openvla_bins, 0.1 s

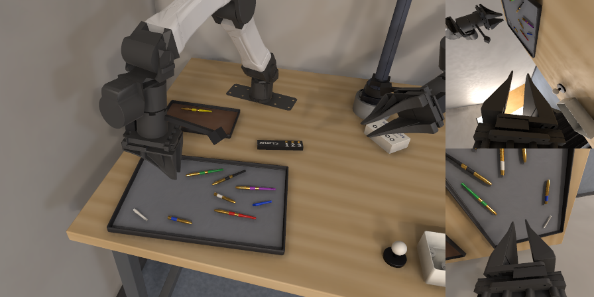R -96 46 769, -6 81 58, -20 56 -80, 22. L 289 -42 749, -84 53 -9, 50 83 24, 26. Camera 1398, 0 -77 -64

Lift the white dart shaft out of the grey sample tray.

114 139 125 126 149 143 73 128 128 128 154 113 125 90
